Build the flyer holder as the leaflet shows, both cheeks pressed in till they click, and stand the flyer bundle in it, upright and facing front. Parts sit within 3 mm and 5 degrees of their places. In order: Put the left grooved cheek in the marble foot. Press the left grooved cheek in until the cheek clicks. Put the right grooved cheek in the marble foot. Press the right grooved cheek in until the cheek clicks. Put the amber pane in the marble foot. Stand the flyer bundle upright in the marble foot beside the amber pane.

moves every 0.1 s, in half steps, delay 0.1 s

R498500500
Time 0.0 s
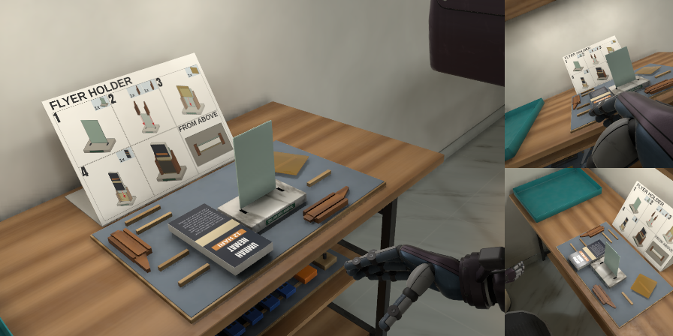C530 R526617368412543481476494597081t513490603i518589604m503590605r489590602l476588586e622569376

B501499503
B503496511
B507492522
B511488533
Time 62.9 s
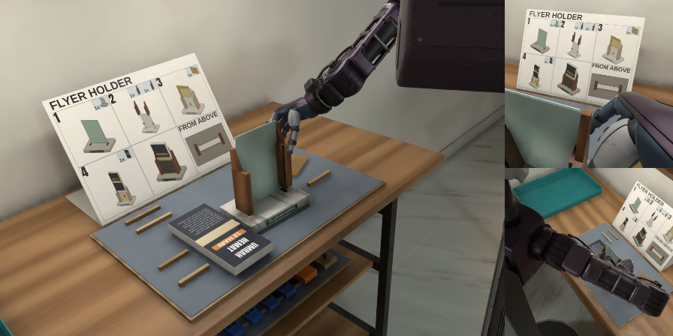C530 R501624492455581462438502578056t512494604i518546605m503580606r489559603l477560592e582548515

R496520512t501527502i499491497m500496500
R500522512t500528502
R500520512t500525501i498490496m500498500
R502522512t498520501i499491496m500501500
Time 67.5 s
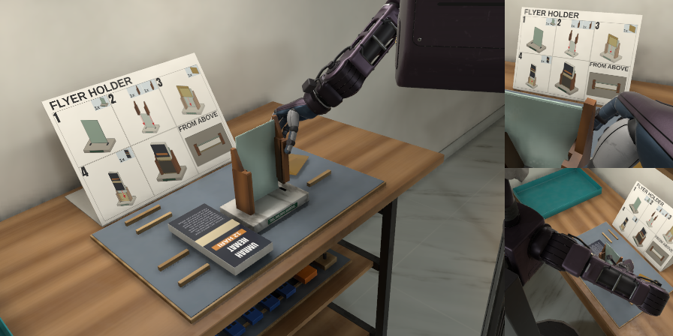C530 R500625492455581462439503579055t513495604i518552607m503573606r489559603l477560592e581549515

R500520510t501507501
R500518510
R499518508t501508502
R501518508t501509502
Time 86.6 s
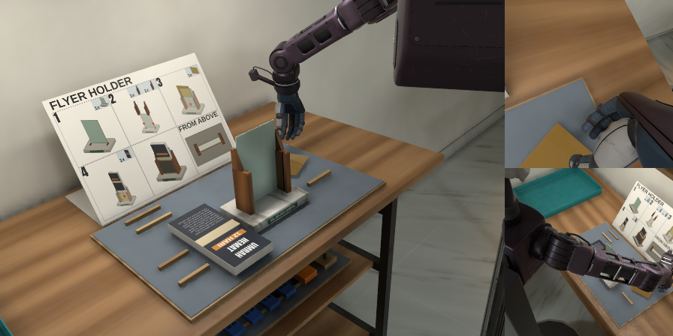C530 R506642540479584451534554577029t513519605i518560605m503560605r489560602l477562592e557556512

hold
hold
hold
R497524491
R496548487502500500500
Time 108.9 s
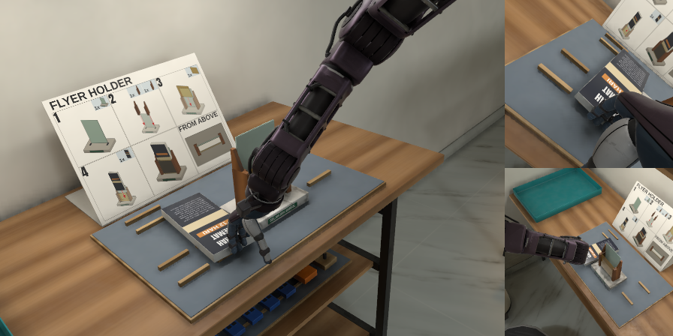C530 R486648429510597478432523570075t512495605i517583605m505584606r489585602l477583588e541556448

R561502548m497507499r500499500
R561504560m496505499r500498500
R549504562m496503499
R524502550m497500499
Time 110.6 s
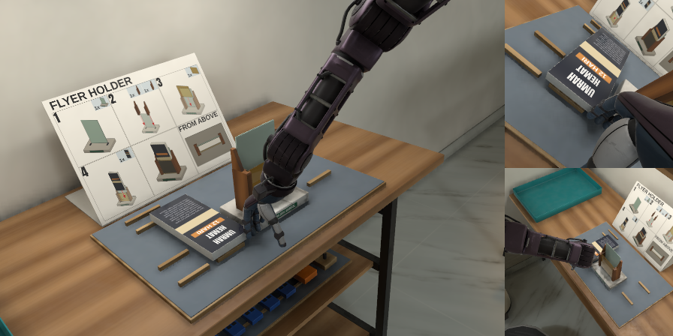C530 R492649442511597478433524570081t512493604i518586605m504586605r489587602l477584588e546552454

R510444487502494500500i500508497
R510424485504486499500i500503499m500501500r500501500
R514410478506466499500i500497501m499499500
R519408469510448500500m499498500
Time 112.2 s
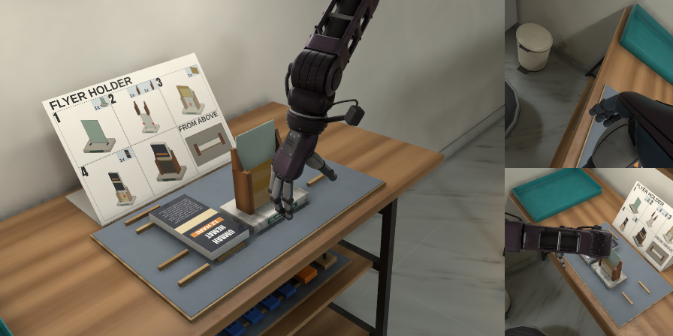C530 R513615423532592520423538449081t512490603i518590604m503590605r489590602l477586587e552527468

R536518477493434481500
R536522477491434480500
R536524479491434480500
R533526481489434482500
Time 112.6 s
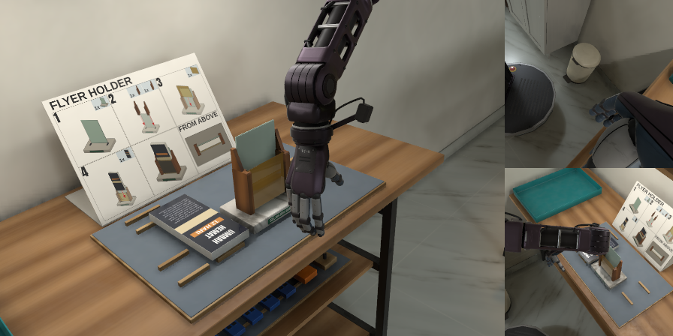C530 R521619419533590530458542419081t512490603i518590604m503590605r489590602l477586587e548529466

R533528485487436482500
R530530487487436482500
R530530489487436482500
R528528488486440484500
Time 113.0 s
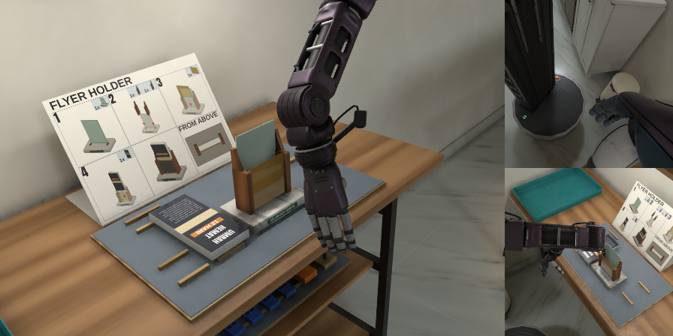C530 R527624416529589536503537407081t512490603i518590604m503590605r489590602l477586587e542533462

R519518493491460491500
R509508495497482495500
hold
R500498498500500500500
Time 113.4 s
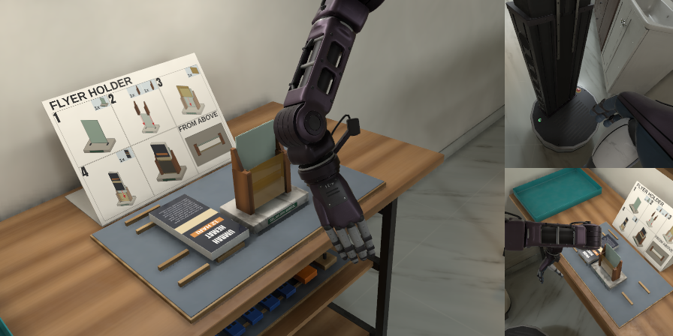C530 R530628416526589538527531409081t512490603i518590604m503590605r489590602l477586587e538537459

hold
hold
hold
B502497503
R500500498 B508489509
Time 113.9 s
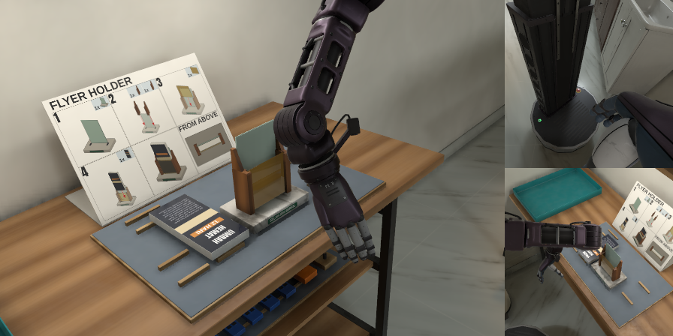C530 R530627416526589538527531409081t512490603i518590604m503590605r489590602l477586587e538537459

B515479518
B522469526
B529460535
B534454540
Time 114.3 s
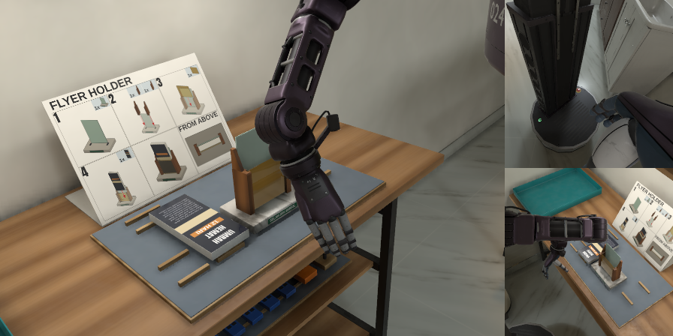C530 R521627421523589540532532411081t512490603i518590604m503590605r489590602l477586587e529537464

B537449544
B540446548
B542444550
B541446548
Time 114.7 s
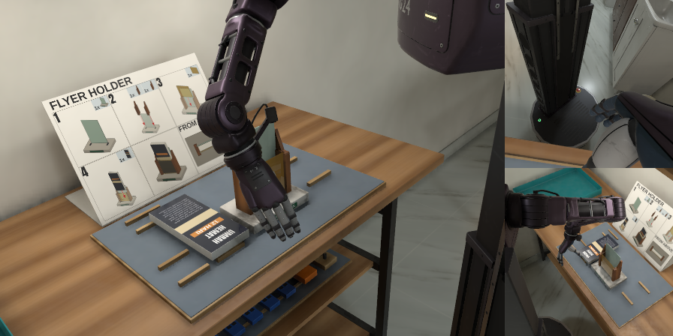C530 R497627434518589542543531415081t512490603i518590604m503590605r489590602l477586587e501537477

B539447546
B535453542
B530459536
B524467529
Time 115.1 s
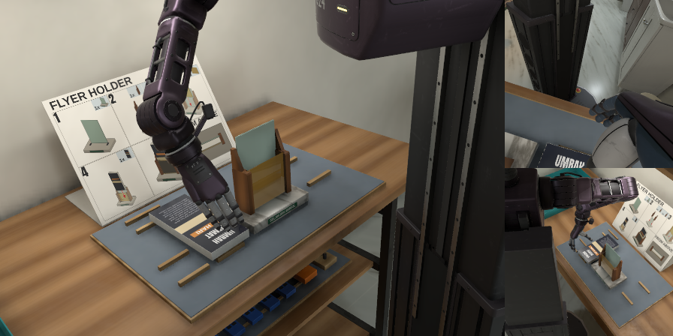C530 R472628443513589544553531421081t512490603i518590604m503590605r489590602l477586587e470537485

B518476521
B510486512
hold
hold
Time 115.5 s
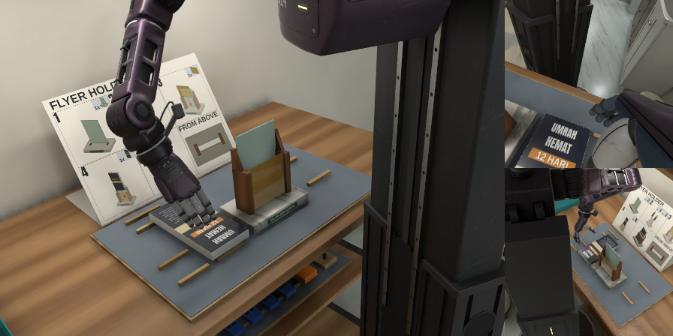C530 R461628445511589545557531424081t512490603i518590604m503590605r489590602l477586587e454537488

hold
hold
hold
hold
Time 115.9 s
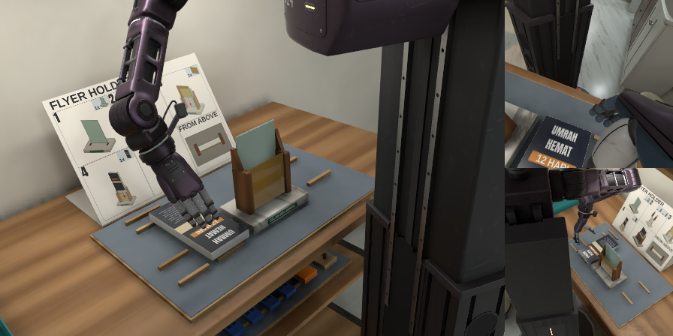C530 R462627445511589545557531424081t512490603i518590604m503590605r489590602l477586587e454537488

hold
R513508496495476491500
R523518498490454484500
R526524500489440480500
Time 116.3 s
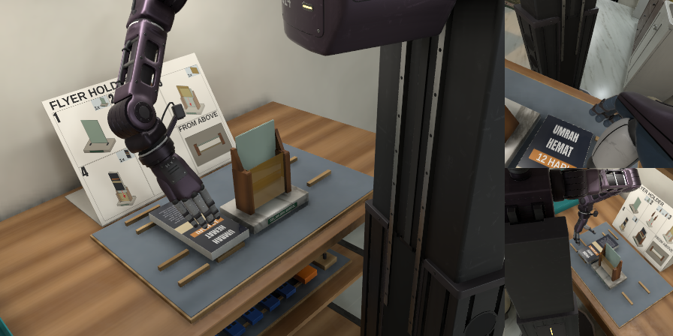C530 R463629445510589544565528429081t512490603i518590604m503590605r489590602l477586587e454538488

R522524501489438480500
R520524503487438480500
R517526505487438482500
R513524508486438484500
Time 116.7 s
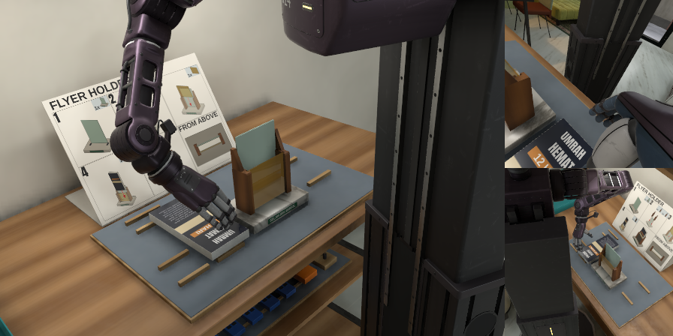C530 R467634446505592539591512461081t512490603i518590604m503590605r489590602l477586587e452544481

R511522510486438486500
R507520509484438487500e491512470
R504518511484438487500
R500516510482438487500
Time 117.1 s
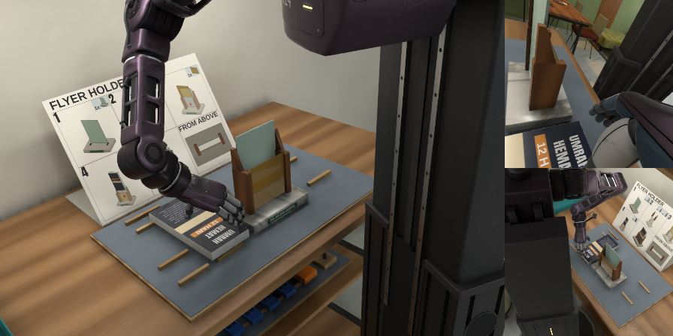C530 R468638447499596530600500501081t512490603i518590604m503590605r489590602l477586587e450548475

R498514512482436489500
R494510513481438491500
R492508513479440491500
R490506515479440491500
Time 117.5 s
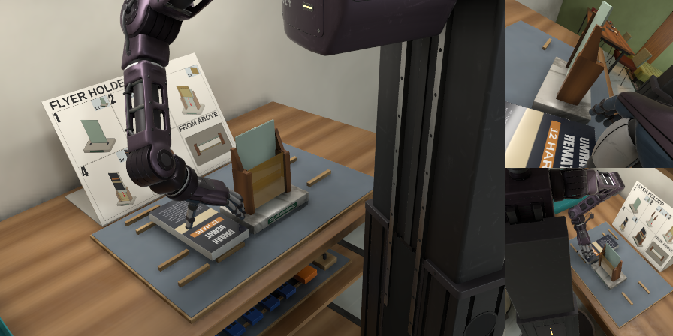C530 R467641450497599516590496544081t512490603i518590604m503590605r489590602l477586587e449549471

R490504515479442493500
R493502509486462496500
R498500502494484499500
R500500498
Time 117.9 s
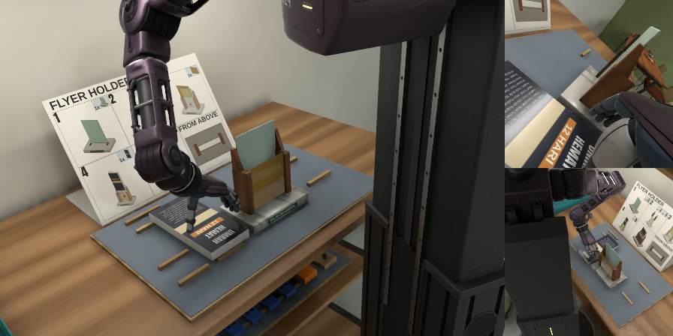C530 R466642452499600504571498570081t512490603i518590604m503590605r489590602l477586587e449548472

hold
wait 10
Rt500499500i500502500m500501500
Rt501493497i500508496m500505497r500503499l500503498
Rt500486492i500514491m500512493r500509495l500505497
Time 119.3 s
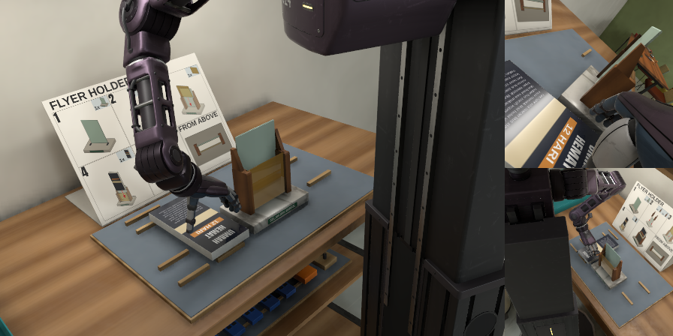C530 R465642452498600503571499570081t512489603i518592603m503590605r489590602l477586587e449548472

Rt499484489i500517488m500516489r500513492l498512491
Rt500487489i500514489m500515489r500517488l498514488
Ri500510491m500510492l498514487
Ri500506493r500507494l499509491
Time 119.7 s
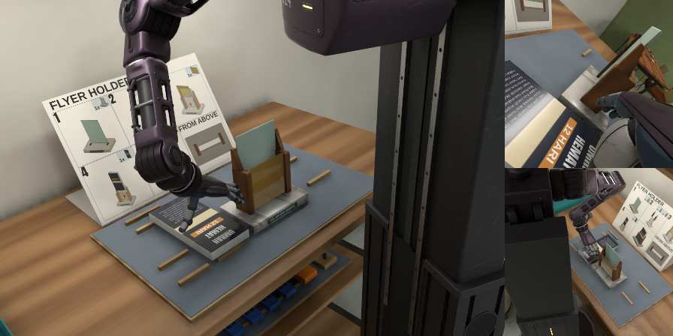C530 R465642452498600503571499570081t512471591i518608594m503608593r489607592l476597579e449548472

Ri500502497
Rt500500501i500495503m500497502r500497502l500500501
R500506498t500504504i500494505m500490508r500495504l501496505
R500518500t500504504i500494505m500495504r500495504
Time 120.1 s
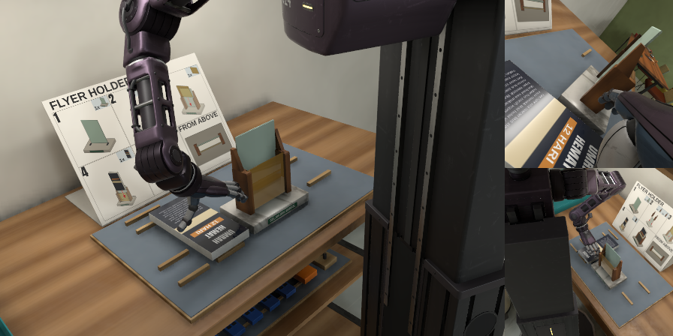C530 R465642452498600503571499570081t513470590i518608591m503609592r489609590l475602573e449548472

R500526500t500504503i500495504m500495504r500495504l501496504
R500526498t500502502i500495504m500497502r500495504
R500526498t500502502i500496503
R500526498t500503502
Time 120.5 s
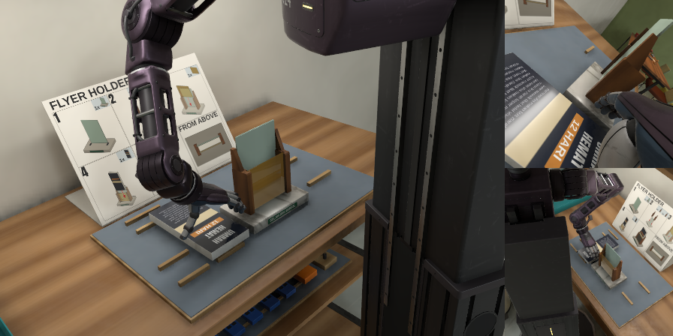C530 R465647452498600504571499570081t513474594i518602597m503602598r489602595l476598578e450550470

R502520500t500504502
Rt500508503i500495502m500497501
Rt500502501i500500499m500500501
Rt500499500i500501499
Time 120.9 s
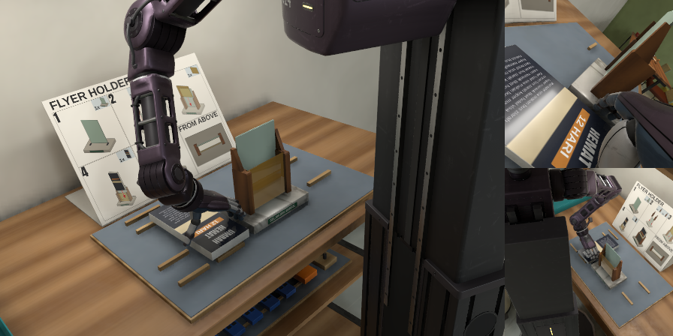C530 R465650452498600503571499570081t513481597i518598599m503600599r489601596l476598578e451553468

Rm500501500
R500500498
R500506498
R500510498
R500514498
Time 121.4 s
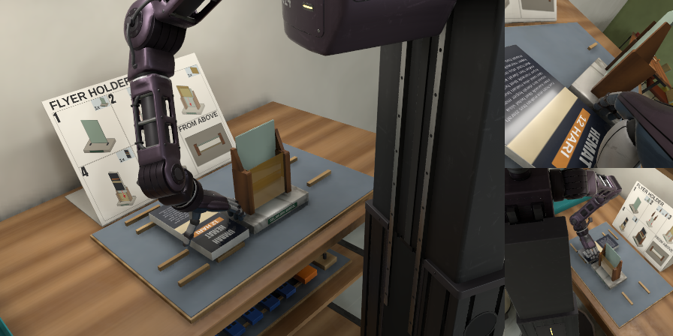C530 R465651452498600503571499570081t513479597i518600597m503601599r489601596l476598578e451553468

R500512498
R500514498500498500500
R500512498e498504489
hold
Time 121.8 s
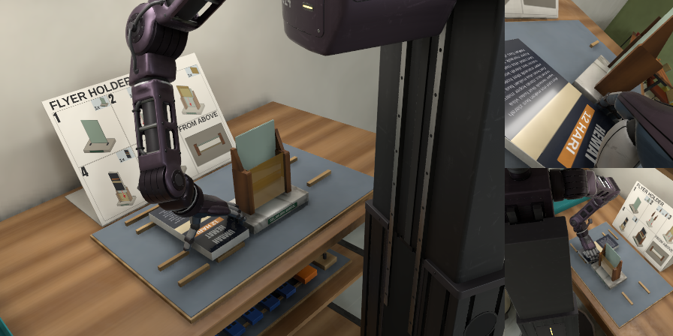C530 R465653452498600503571499570081t513479597i518600597m503601599r489601596l476598578e452555467

hold
hold
R500498498t500501501i500501500m500497502r500497502l500498502
R502496498t500505503m500494504r500494503l500496504
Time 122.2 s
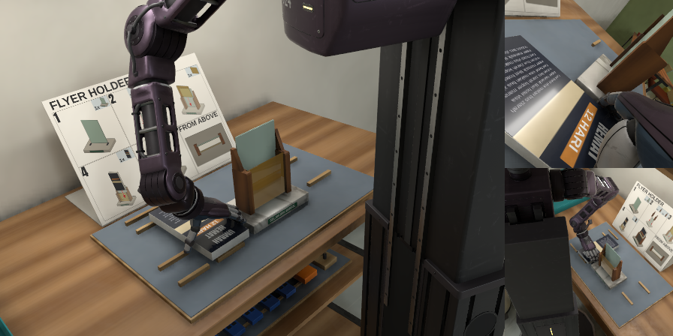C530 R465654452498600503571499571081t513479597i518601597m503601599r489601596l476598578e451555466

R502494498r500494503l500496504
Rm500499500r500499500l500496503
Rl500492505
R500498498r500502499l500492505
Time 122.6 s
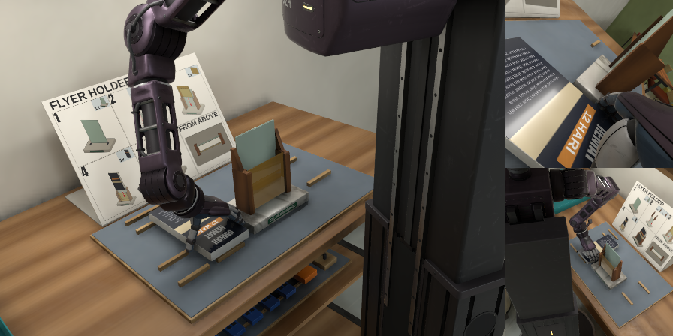C530 R465654452498600503571499571081t513483600i518602597m503597602r489597598l477591583e451555466

Ri500500499
Rt500507502i500493503m500496501l499503498
Rt500517504i499488505m500492502r500498501
Rt501526505i499485506m500491503r500497501
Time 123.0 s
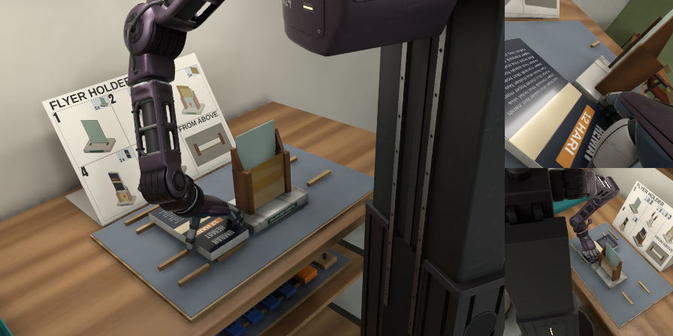C530 R465653452499600503571499571081t513486601i518598598m503596601r489598597l477587586e451554466

Rt501523504m500491502r500497501l500502499
Rm500490503l499500500
Rt500523503i500487504m500489502r500498501l500501499
R498490500495502495500
R495472503484502483500
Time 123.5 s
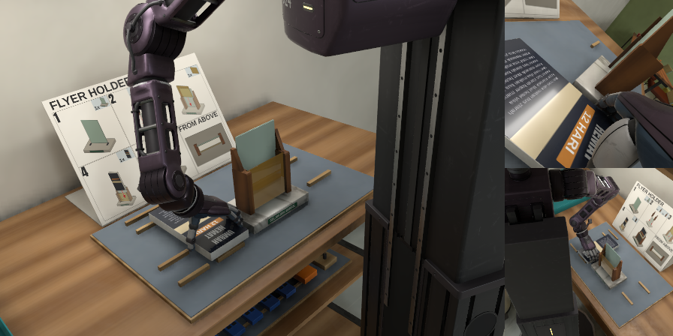C530 R465653452498600503571499571081t513489602i518596599m503596602r489596598l477588586e451554466

R493450507477500476500
R493434507475500476500
R495424505480500483500i500488504r500497501
R500420502489500490500
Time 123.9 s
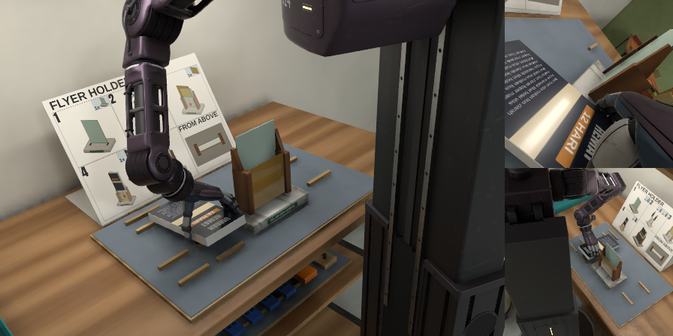C530 R464645453511599491571498571081t513489602i518596599m503595602r489596598l477589585e450548474

R502438498
R502464498
R500488498
hold
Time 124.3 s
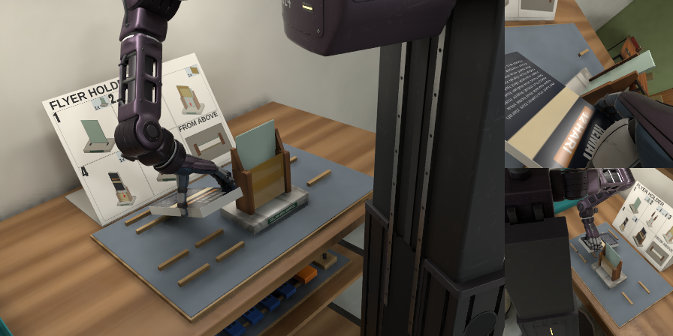C530 R464633453515598486571499571081t514490602i518597599m503596602r489597598l477589584e450540481

Rt498521503m501489502l499498501
R501494492498504502500
R499476455489522508500
R495456416479544515500
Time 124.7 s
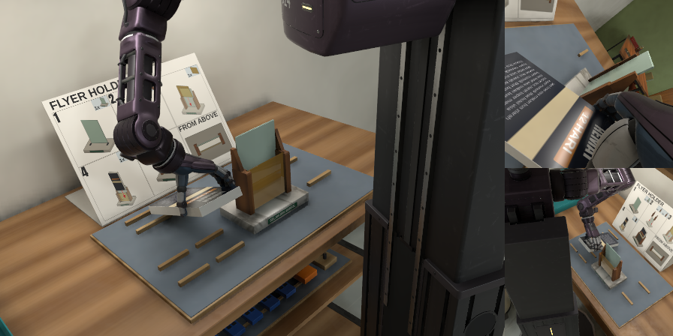C530 R464633452515598485571499570081t513489602i518596599m503596602r489596598l477589584e450540481

R491444391473556520500e503474521
R490442387470558522500e505476521
R488440387468558523500i499489504m502490502l499499502e507482519
R487438391468558523500e508490515
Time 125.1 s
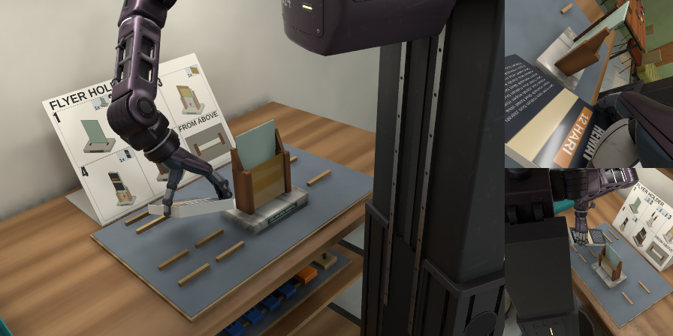C530 R461624434496594467589518542081t513488602i518596599m503595602r489596598l477589584e450535485

R485436390468558525500
R482438394468556525500
R480438394466556525500
R478438395465554527500
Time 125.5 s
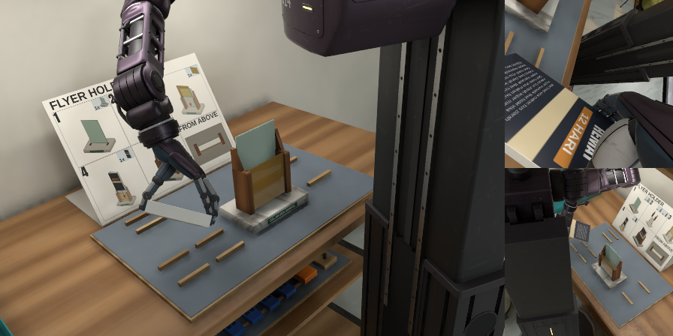C530 R457612413466583456592538501081t513488602i518596600m503595603r489596598l477589585e451535487

R475438401465552529500
R473438405465554529500
R468440410463554531500
R465442415463552531500
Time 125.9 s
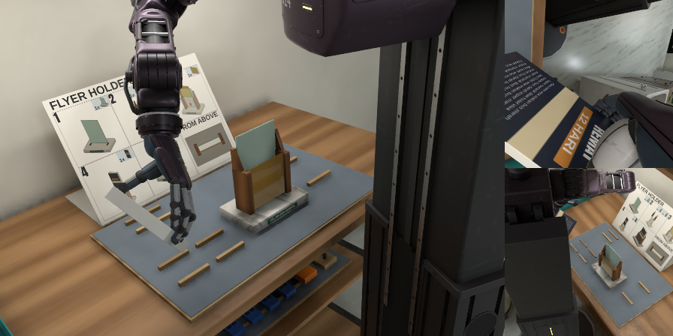C530 R451600393436564457577549459081t513489602i518596600m503595603r489596598l477589585e453544483

R461444425461552530500
R462448433463548529500t497522503i499490504r501496502l499498501
R474466457474532520500
hold
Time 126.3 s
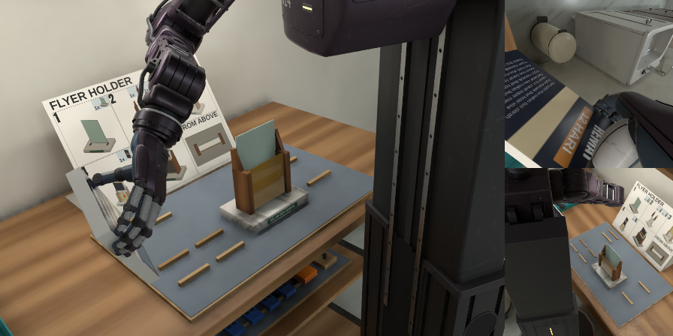C530 R442589379413540470547546425081t514489602i518596600m503595603r489596599l477588585e459559473

hold
R502498500500500502500r501494502
R502498498
hold
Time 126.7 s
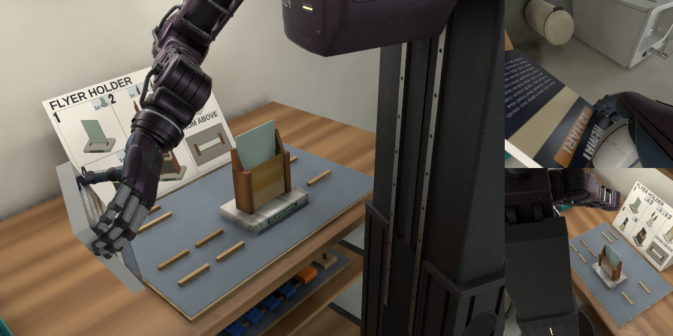C530 R441587377410535474541544420081t514489602i518597600m504596603r490596599l476587586e461562471

B498500497
Rt495521502r500494502l500499501 B492499489
B483498477
B473497463
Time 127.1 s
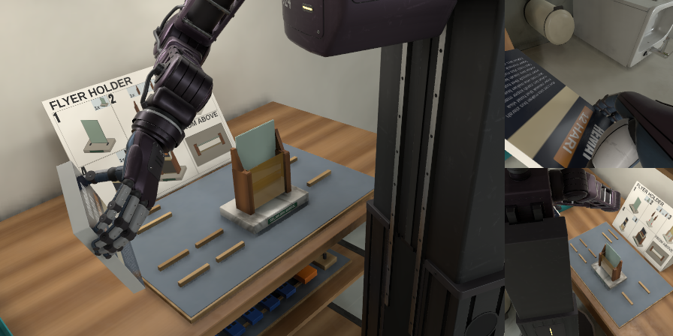C530 R441587378410535475540544420081t514489602i518597600m504596603r490596599l476588586e463562472

B464497452
B457497441
B450497432
B446497426
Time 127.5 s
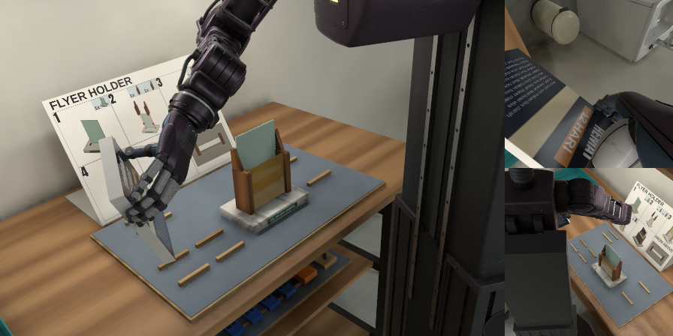C530 R451587397407535486529544415081t514490602i518597599m504596603r489596599l476587586e484562487

B442497421
B441497419
Rt494520502l501499500 B440497418
B442497420
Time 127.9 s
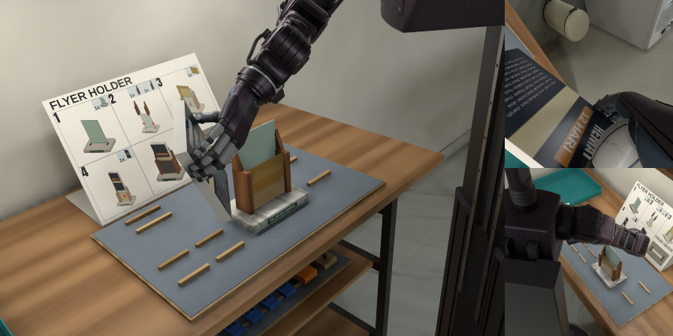C530 R472587424407535507510544411081t514490603i518598599m504596603r489596599l476587586e524562504

B444497424
B448497429
B454497437
B462497447
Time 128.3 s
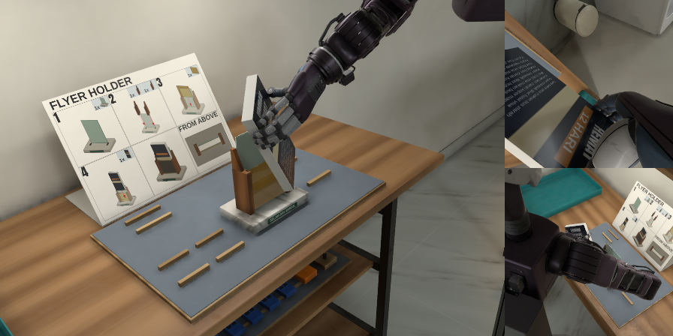C530 R499587445410535527490544411081t514490602i518597599m504596603r489596599l478586587e566562512

B470497459
Rt493520502i500489504r501493503l499502499 B479498471
B488499484
hold
